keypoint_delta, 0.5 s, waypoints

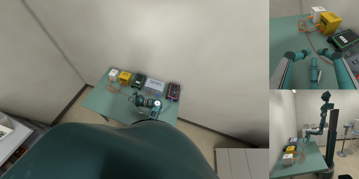R -17 689 372, -49 57 65, 87 32 38, 22, tips 0 -20 153, 16 9 153, -17 10 152. Base. Head 30 57. Camera 783, 0 84 54, 100 0 0

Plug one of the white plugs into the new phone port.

R546519470489471510480511477t500499500i500501500m500500500 B500500500
